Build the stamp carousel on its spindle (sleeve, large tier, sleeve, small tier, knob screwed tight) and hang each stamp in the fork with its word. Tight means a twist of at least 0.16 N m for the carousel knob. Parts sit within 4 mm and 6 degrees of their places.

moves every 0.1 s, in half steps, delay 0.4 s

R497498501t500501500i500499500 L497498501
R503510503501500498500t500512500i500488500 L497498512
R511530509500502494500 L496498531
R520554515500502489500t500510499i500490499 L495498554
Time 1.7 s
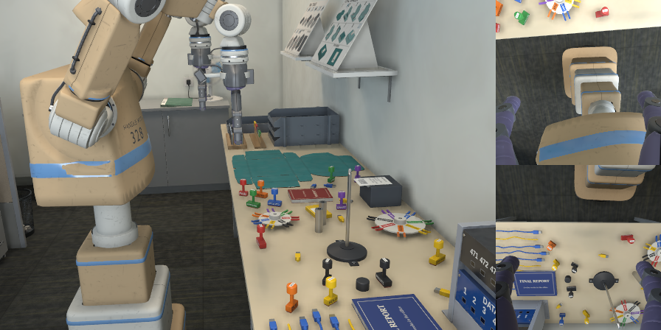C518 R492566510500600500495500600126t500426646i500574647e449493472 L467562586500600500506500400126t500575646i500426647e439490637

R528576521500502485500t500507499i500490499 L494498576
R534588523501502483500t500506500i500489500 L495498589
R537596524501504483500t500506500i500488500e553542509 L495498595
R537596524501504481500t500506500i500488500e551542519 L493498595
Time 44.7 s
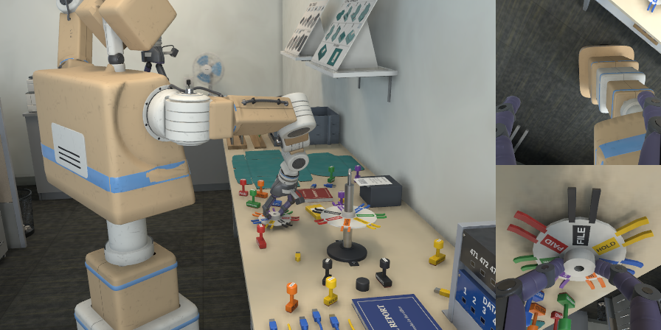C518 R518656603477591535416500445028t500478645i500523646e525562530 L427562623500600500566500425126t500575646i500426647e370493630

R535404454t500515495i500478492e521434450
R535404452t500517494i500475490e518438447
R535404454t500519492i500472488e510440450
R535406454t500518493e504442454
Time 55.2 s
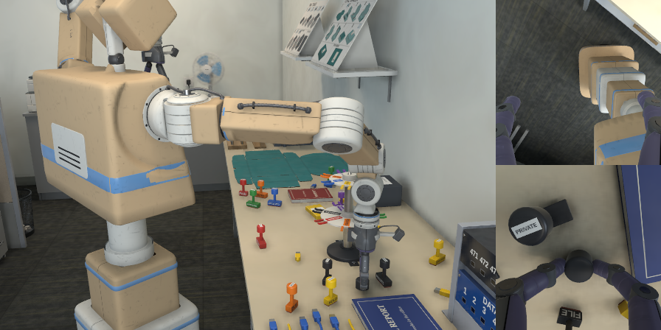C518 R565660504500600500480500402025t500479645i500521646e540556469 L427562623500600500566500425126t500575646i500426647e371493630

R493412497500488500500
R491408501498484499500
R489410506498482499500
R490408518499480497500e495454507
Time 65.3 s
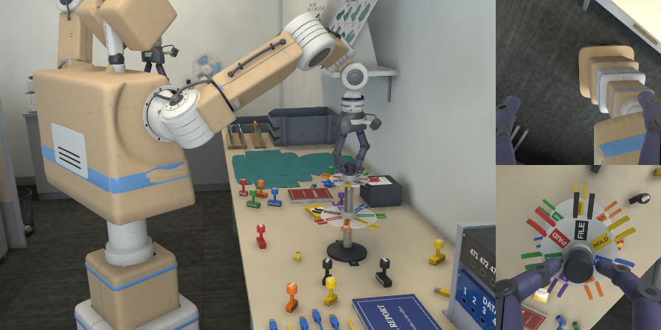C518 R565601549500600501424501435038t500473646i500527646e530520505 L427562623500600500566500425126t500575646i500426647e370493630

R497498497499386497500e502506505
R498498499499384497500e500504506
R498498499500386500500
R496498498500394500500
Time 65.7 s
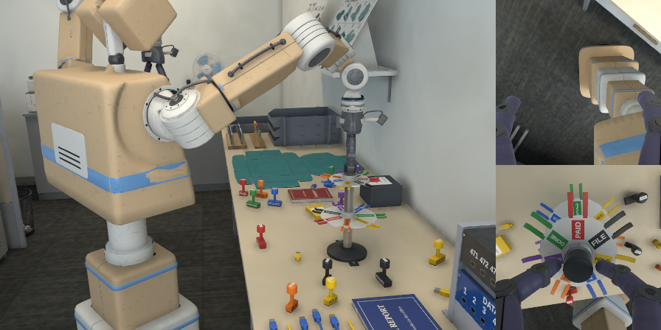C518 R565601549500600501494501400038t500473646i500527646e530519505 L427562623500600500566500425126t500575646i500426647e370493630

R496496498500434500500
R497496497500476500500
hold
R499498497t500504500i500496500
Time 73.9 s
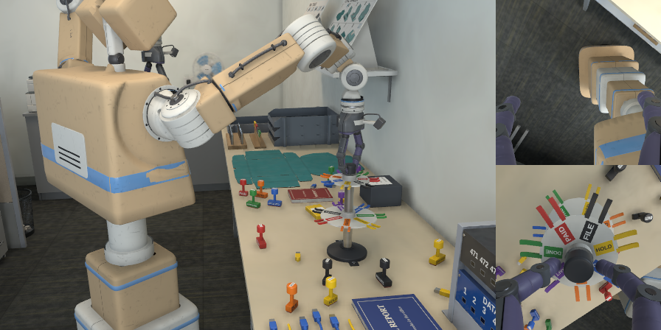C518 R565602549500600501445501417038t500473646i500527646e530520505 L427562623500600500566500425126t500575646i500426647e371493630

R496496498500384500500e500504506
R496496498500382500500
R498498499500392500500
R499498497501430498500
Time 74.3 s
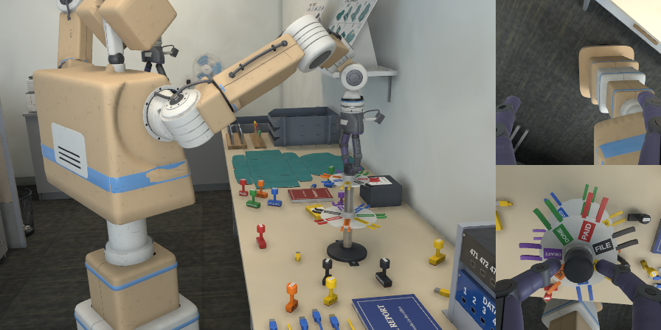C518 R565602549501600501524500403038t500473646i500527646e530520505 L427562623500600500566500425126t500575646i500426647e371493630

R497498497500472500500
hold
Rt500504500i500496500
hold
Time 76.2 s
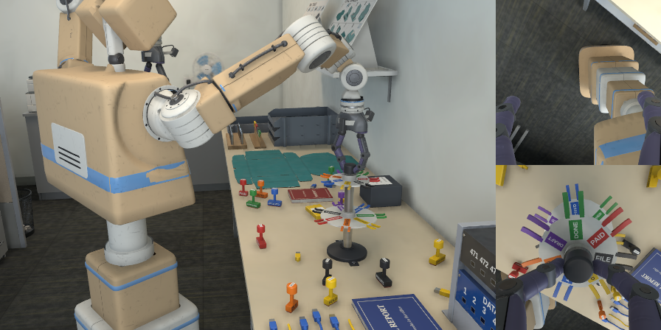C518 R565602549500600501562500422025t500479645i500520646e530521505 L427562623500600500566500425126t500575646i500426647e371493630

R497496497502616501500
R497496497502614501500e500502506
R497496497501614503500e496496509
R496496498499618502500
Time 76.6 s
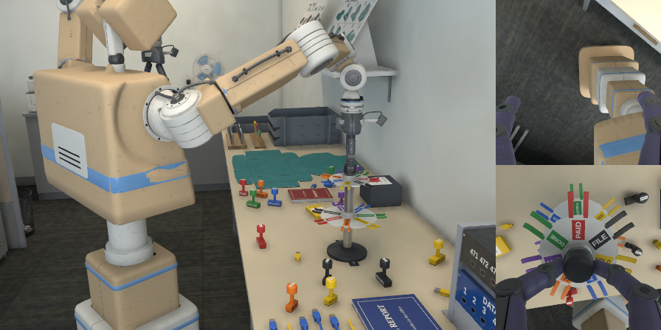C518 R565602549500600501474501403025t500479645i500521646e532523505 L427562623500600500566500425126t500575646i500426647e371493630

R496496498500616500500e499504508
R497496497500614500500e497498507
R496496498502616501500
R496496498501618503500e501506509
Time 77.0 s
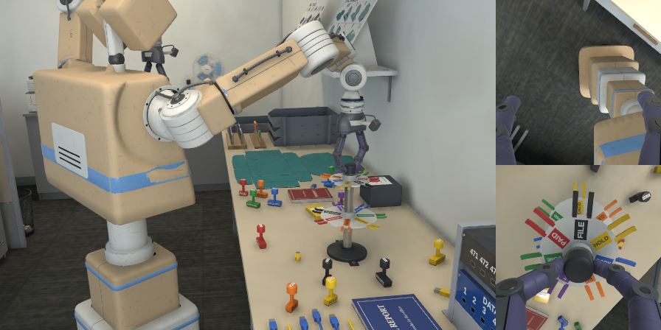C518 R565602549500600501411501454025t500479646i500520646e532523505 L427562623500600500566500425126t500575646i500426647e370493630

R496496498501616503500e496500509
R496496498500616500500e496498509
R496496498500616500500e500502506
R496496498502616501500e501504507
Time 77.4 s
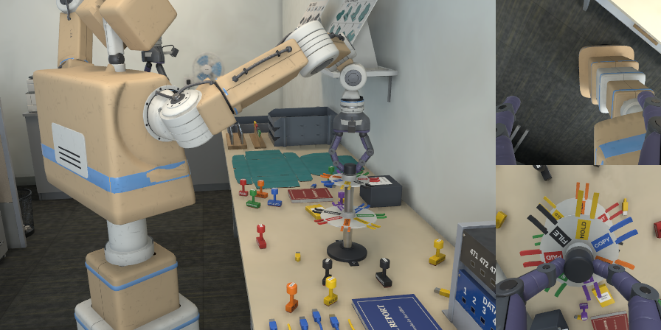C518 R565602549501600501406500534025t500479645i500521646e532523505 L427562623500600500566500425126t500575646i500426647e370493630

R496496498502618501500e500502506
R496496498502614501500e500502506
R496496498502616501500e499500508
R496496498502614501500e499500508
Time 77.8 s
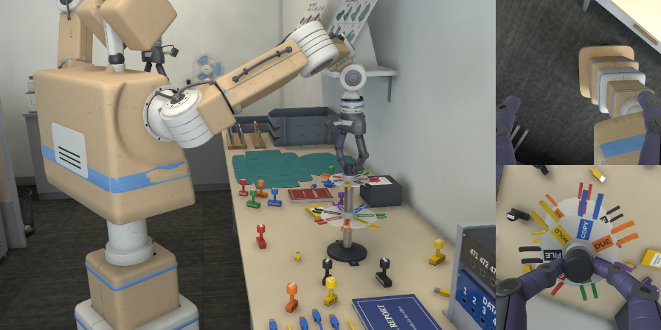C518 R565602549501600500461500592025t500479645i500521646e532523505 L427562623500600500566500425126t500575646i500426647e370493630

R496496498502614501500
R496496498502616501500e501504507
R498496499502614501500
R498496499500608500500
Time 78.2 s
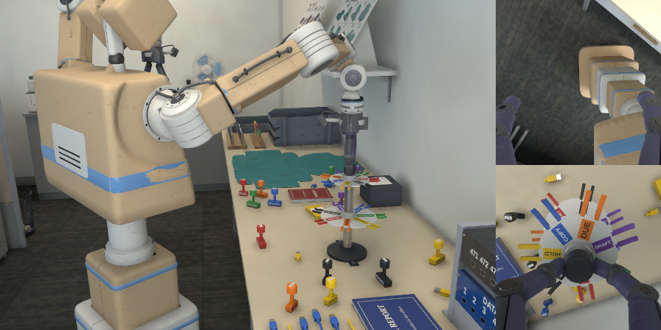C518 R565602549500600501533499594025t500479645i500521646e532523505 L427562623500600500566500425126t500575646i500426647e370493630

R496496498500568500500
R496496498500528500500
hold
hold
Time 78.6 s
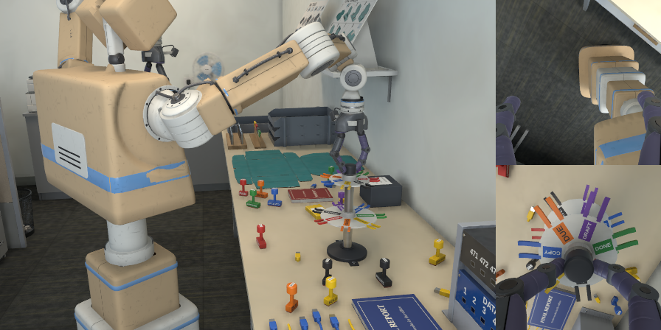C518 R565602549500600501596500530025t500479645i500521646e532524505 L427562623500600500566500425126t500575646i500426647e370493630

hold
hold
hold
R497496497
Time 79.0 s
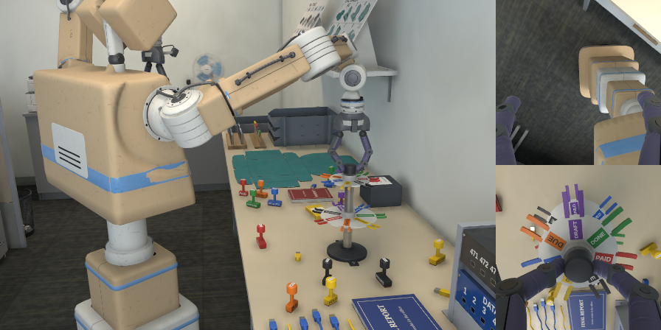C518 R565602549500600501600500499025t500479645i500521646e533526505 L427562623500600500566500425126t500575646i500426647e370493630

hold
hold
Rt500510497i500486496
Rt500499500i500499500
Rt500498500i500502500
Rt500496500i500504500
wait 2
Rt500498500
Rt500498500i500501500
R496498498500476500500i500502500
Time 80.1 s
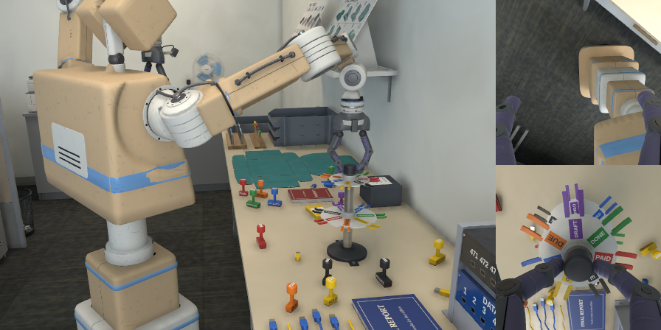C518 R565602549500600501600500500029t500477646i500523646e533525505 L427562623500600500566500425126t500575646i500426647e370493630

R496498498500432500500e493488506
R498498499501398498500
R498496499501388498500
R496498498500386500500
R496496498498386499500
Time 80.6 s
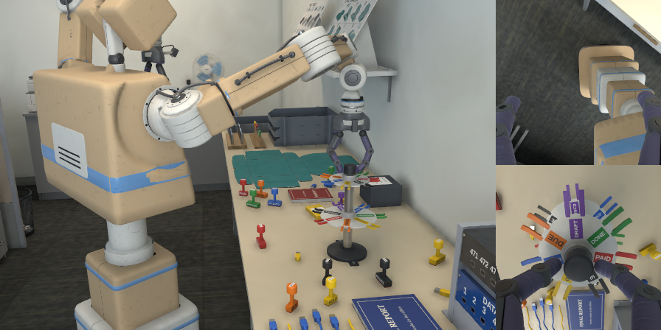C518 R565602549500600501600500505036t500473646i500526646e533525505 L427562623500600500566500425126t500575646i500426647e371493630

R496498498499382497500
R498496499501384498500e496496505
R499498497500384500500
R499498497500386500500e500506506
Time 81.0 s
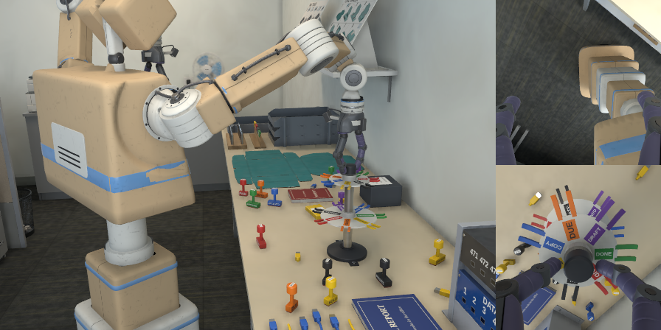C518 R565602549500600501569499573038t500473646i500527646e531522505 L427562623500600500566500425126t500575646i500426647e371493630

R496498498500384500500
R496498498501384498500e502506505
R496496498499384497500e502506505
R497496497499384497500
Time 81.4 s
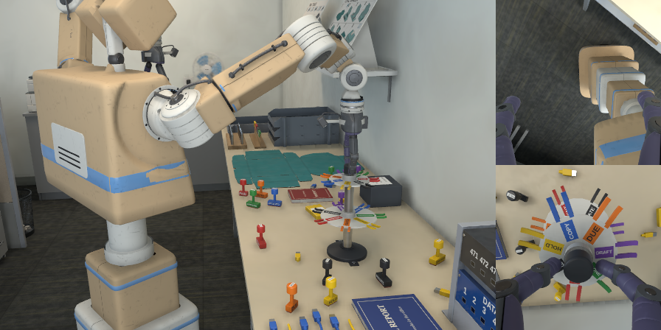C518 R565602549500600501503499600038t500473646i500527646e530520505 L427562623500600500566500425126t500575646i500426647e371493630

R498498499498384499500e497502507
R498498499500386500500e501508507
R498498499500386500500
R497498497499386497500e498498506
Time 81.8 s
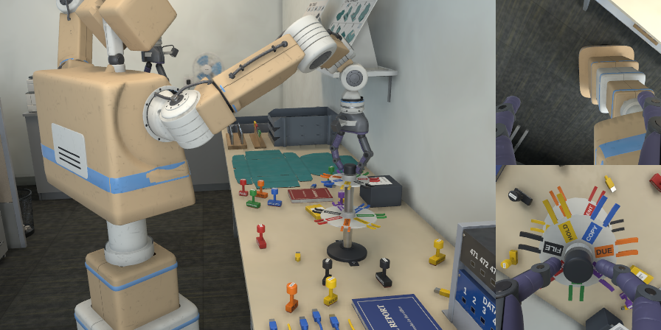C518 R565602549500600501421500562038t500473646i500527646e530520505 L427562623500600500566500425126t500575646i500426647e371493630

R496496498499386497500e498502504
R496496498501386498500e502506505
R498498499500386500500e502508505
R499498497500384500500
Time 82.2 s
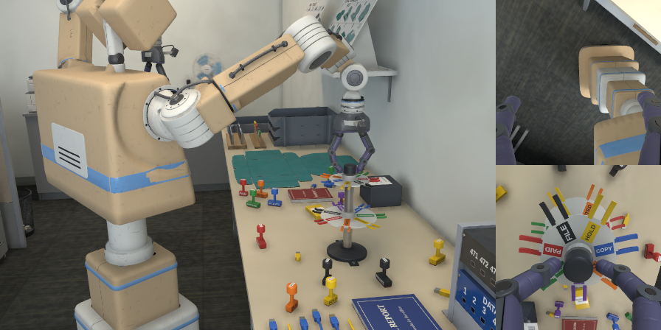C518 R565602549500600501401500484038t500473646i500527646e530520505 L427562623500600500566500425126t500575646i500426647e371493630

R497498497501386498500e500500504
R496498498499386497500e500504504
R496498498499384497500
R498496499500386500500e499502508
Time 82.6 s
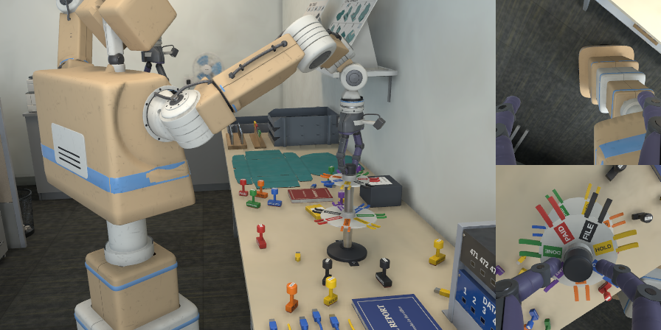C518 R565602549500600501437501423038t500473646i500527646e530520505 L427562623500600500566500425126t500575646i500426647e370493630

R498496499500384500500e500506504
R499498497500384500500
R497498497501410498500
R497496497501454498500
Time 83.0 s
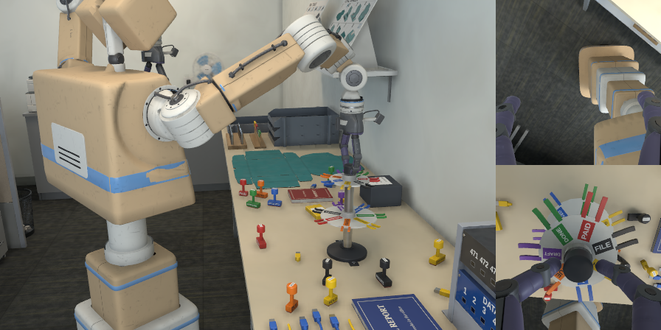C518 R565602549501600500524500403038t500473646i500527646e530520505 L427562623500600500566500425126t500575646i500426647e370493630

hold
hold
R498498499500500500500t500505500i500495500
hold
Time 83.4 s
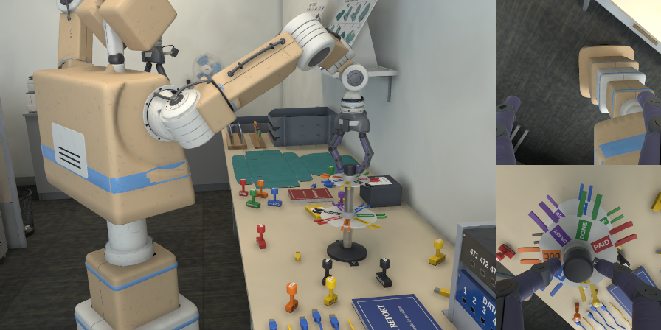C518 R565602549500600501585500447038t500473646i500527646e529519505 L427562623500600500566500425126t500575646i500426647e371493630

Rt500505500
Rt500505500i500495500
Rt500499500i500495500
Rt500506498i500490497
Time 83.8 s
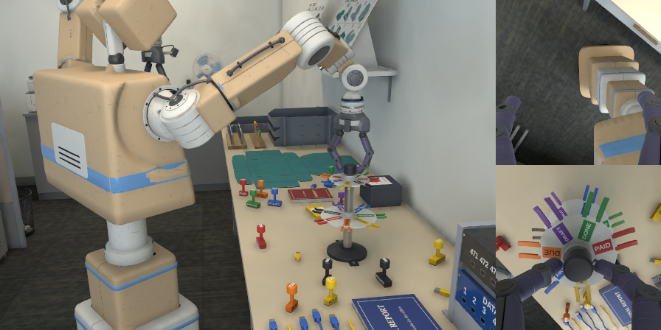C518 R565602549500600501588500452033t500475646i500525646e529518505 L427562623500600500566500425126t500575646i500426647e371493630

Rt500514495i500480492
Rt500518493i500476490
R496496498500526500500i500478491
R496496498500570500500t500517493i500476490
R496496498500602500500t500517494
R497496497499614502500t500518493i500475489
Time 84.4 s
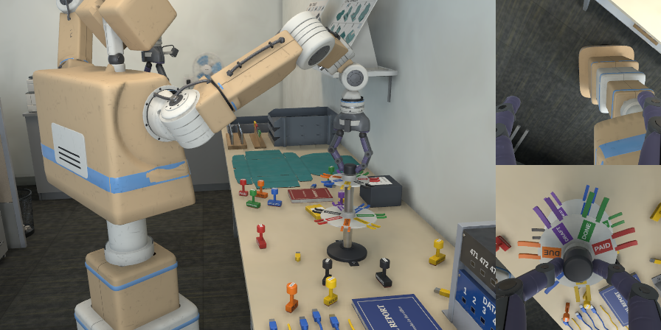C518 R565602549500600501588500452026t500478646i500521646e529518505 L427562623500600500566500425126t500575646i500426647e371493630

R497496497501614503500t500519493i500472488
R497496497502614501500t500520492e507514505
R497496497500616500500
R497496497500616500500i500473488e501504509
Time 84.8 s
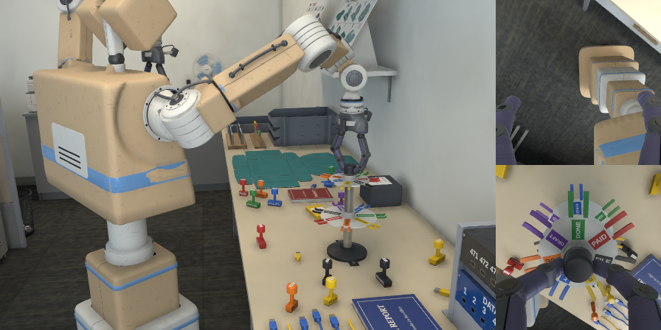C518 R565602549501600501561500421025t500479645i500521646e530520505 L427562623500600500566500425126t500575646i500426647e370493630

R497496497500616500500e497498507
R497496497500616500500e496496509
R497496497500616500500
R497496497502616501500e501504507
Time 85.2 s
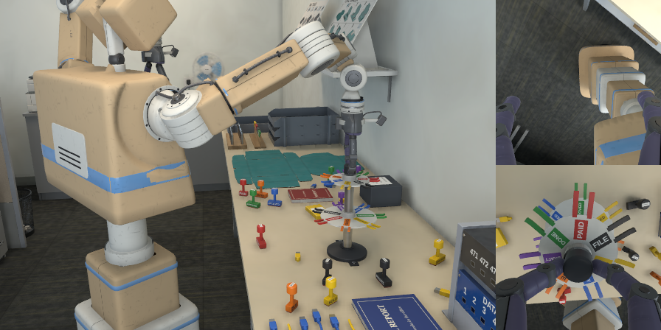C518 R565602549500600501484501401024t500479646i500520646e532524505 L427562623500600500566500425126t500575646i500426647e370493630

R497496497502614501500e497498507
R497496497501614503500e496498509
R497496497499618502500
R497498497500618500500e499502508
